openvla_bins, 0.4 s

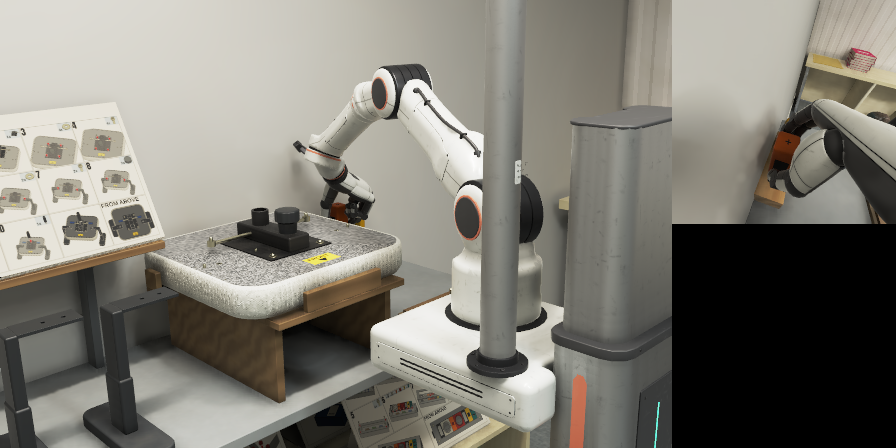R 4 -8 2126, -23 80 56, 77 -20 60, 54, tips 21 29 176, 34 104 179, 9 104 178, -14 58 92, -31 57 81. Base. Camera 748, -3 -96 -27

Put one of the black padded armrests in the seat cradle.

127 98 120 128 128 128 101 128 128 128 128 128 128 128 128 128 128 128 128 128 127 131 128 128 128
